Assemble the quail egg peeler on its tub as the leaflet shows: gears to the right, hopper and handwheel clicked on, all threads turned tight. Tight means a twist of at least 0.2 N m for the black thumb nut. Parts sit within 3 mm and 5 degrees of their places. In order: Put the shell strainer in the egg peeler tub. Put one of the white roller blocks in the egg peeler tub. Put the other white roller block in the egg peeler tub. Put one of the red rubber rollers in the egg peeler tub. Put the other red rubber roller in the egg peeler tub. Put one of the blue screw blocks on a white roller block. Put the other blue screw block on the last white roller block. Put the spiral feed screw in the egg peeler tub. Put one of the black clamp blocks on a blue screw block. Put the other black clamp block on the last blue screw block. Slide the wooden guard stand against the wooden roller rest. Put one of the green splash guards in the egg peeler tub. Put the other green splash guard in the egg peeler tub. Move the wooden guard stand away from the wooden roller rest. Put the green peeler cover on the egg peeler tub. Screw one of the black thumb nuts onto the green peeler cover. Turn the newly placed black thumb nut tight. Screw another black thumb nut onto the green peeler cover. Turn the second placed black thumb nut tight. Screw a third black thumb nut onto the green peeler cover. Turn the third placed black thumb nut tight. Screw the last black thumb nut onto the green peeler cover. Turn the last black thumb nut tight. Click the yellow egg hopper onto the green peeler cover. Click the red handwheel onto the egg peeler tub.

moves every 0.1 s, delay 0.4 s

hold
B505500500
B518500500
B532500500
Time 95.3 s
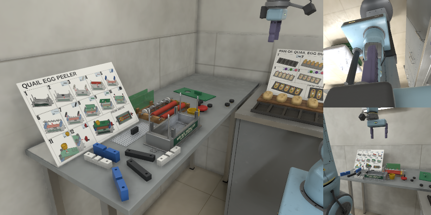C523 R589520440500600499555501583072e642486380

B540500500
B536500500
B524500500
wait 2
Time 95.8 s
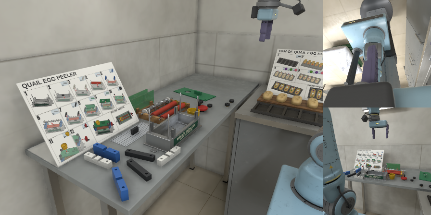C523 R582520445500600499555500583072e636486383

hold
hold
hold
hold
hold
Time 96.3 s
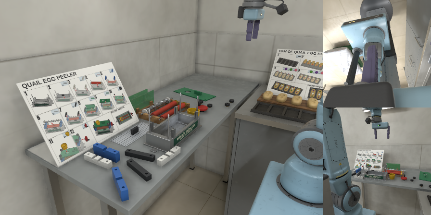C523 R575520450500600499555500583072e627486389

R500501500e501497499
Re501492499
Re501488498
Re502485498
Re502483498
Re501482498
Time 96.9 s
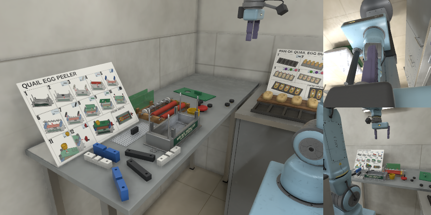C523 R575520450500600499555500583072e628485389

Re501482498
Re501483499
R500499500e501486500
Re500490500
hold
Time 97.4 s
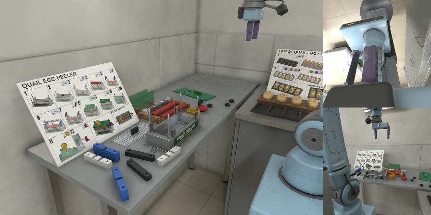C523 R575520450500600499555501583072e628477388

hold
hold
hold
hold
R493506501500497500460
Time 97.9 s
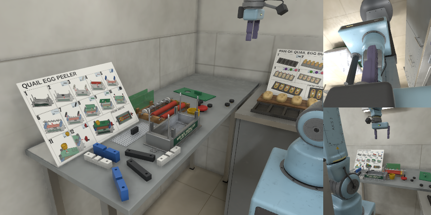C523 R575520450500600499555500583072e628471388

R484513502500492500460
R474522504500487500460
R467528505500484500464
R462532506500482500500
R459534506500481500500
R459534506501480501500
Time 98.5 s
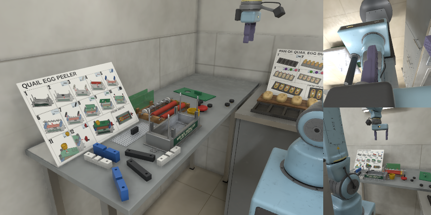C523 R572523450500600499551501586057e627471390

R459534506501480501500
R458535506500480501500
R457535507500480500500
R458535507501480500500
R458535506501480501500
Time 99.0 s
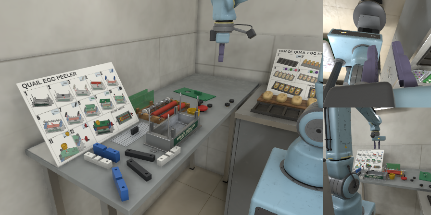C523 R551540453501600499519501598021e613470402

R458535506500480501500
R457535506500480501500
R458535506500480501500
R459535506501480500500
R458536507501480500500
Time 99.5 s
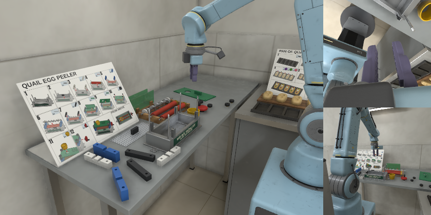C523 R529559456501600500481500598021e593475417

R457535507500480501500
R457535507500480501500
R459535506501480501500
R462532505501482500500
R466528506500484500500
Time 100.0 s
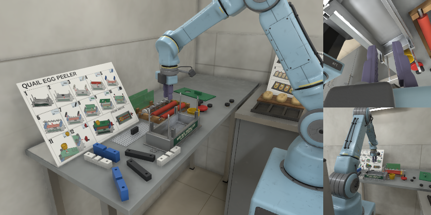C523 R507578459501600500447501585021e572487429

R474521505500488501500
R483513503500492501500
R492506501
hold
hold
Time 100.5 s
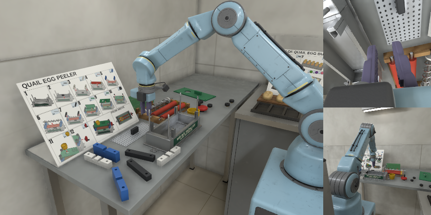C523 R486596461501600500421501561021e554505439

hold
R495505499
R490512497
R486519495
R486522496
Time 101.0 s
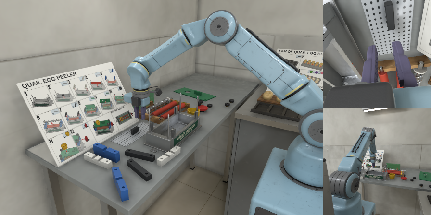C523 R481600462500600500417500555021e550510440

R489521497
R494518498
R498515499
R500513500
R499507501
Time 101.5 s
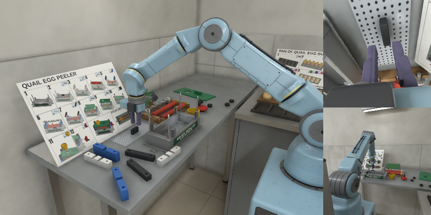C523 R476607460500600500417500556021e545516440

R498502501
hold
hold
R500500501500499500479
hold
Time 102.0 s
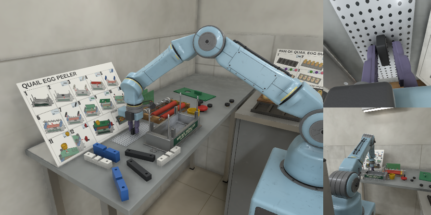C523 R474615460500600500417500556021e542521441

R500500500
hold
hold
hold
hold
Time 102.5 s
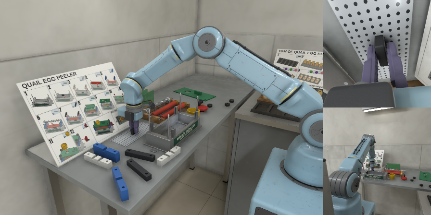C523 R474615460500600500416500555012e542521441

hold
R500491500
R500481500
R502471500
R505466500
R510459499
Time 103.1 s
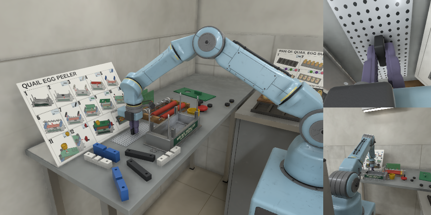C523 R474614460500600500416500555011e542521441

R514454499
R516451499
R517451499
R522454498
R528457498
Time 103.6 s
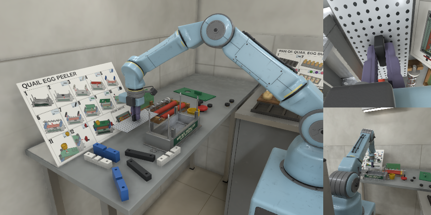C523 R477596460500600500416500555011e547512439

R536467498
R544477497
R548492497
R549504497
R540519498500501499500
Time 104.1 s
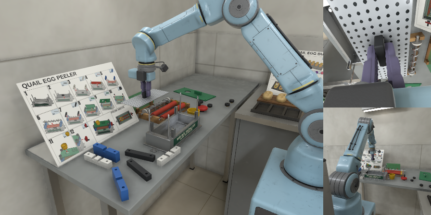C523 R489572459500600500416500555011e561496434

R530530498
R517538499
R507539500
R501531500
R500520500
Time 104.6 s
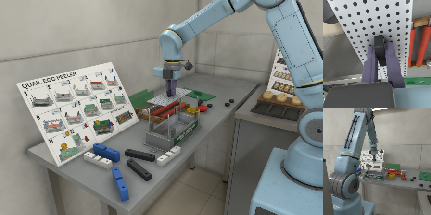C523 R513573458500600500417500555011e579484429

R500509500
hold
hold
hold
hold
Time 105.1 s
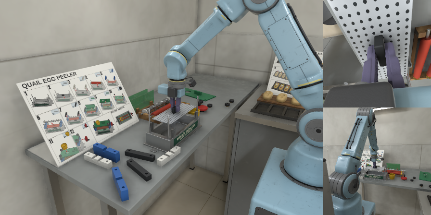C523 R516590458501600500417500556011e575487433

R500504501
R500508501
R500509501
R499507500500499501500
R500507500
R500506501500500500500
hold
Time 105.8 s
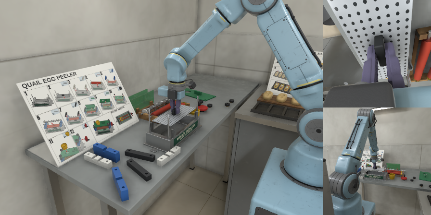C523 R516592458501600500417501556011e574488434

R500500500
hold
hold
R500508500
R500516500
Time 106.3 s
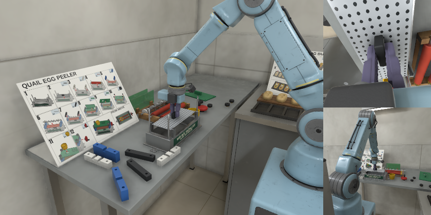C523 R516595459500600500416500555011e573489436

R499522500
R500524500
R500524500
R500522499
R500516499
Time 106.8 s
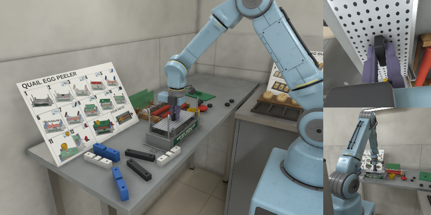C523 R516598459500600500416500555011e571491437

R500509500
R500504501
hold
hold
R500500500
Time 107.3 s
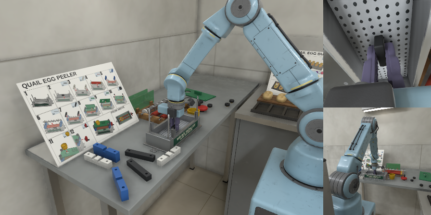C523 R516610458500600500416500555011e565496440

hold
hold
hold
R500500500500500500510
R500500500500500500509
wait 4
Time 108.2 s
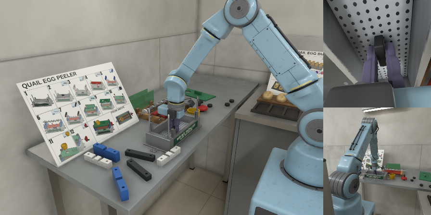C523 R516611458500600500416500555014e565497441

R501494499
R502485498
R502473495
R501463491500501500500
R499456485
R499453480500501500509
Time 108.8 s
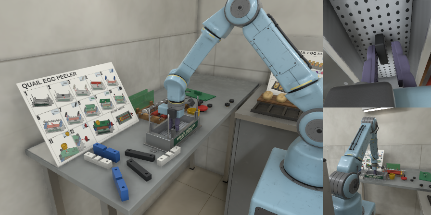C523 R516610458500600500416500555020e565496440

R499453476500502500500
R499457473
R498463466500502500500
R498472459
R498483452499502499500
